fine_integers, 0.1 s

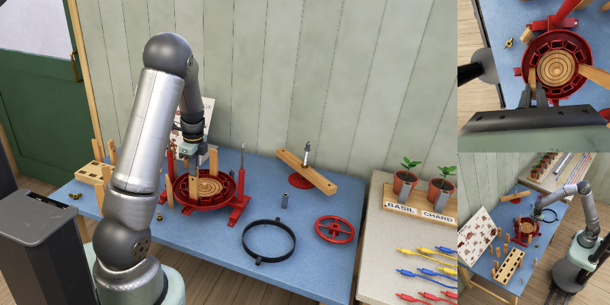R 492 81 187, 0 0 -100, 100 0 0, 9. Base. Camera -349 -397 832, 79 33 -51, 40 -92 2
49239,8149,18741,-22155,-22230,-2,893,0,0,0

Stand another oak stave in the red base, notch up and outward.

49238,8149,17441,-22156,-22241,-4,0,0,5,0
